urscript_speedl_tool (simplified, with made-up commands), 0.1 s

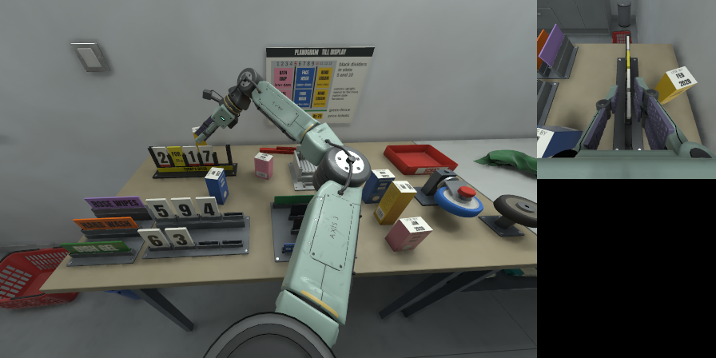R -232 296 578, -76 65 -3, -4 0 100, 24. Base. Camera 453, 0 65 76, 100 0 0

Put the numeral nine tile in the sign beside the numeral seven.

speedl(in_tool([0.042, -0.210, -0.029, 0.00, 0.00, 0.00]), a=5)
rq_move(204)
set_base([0.000, 0.000, 0.00])
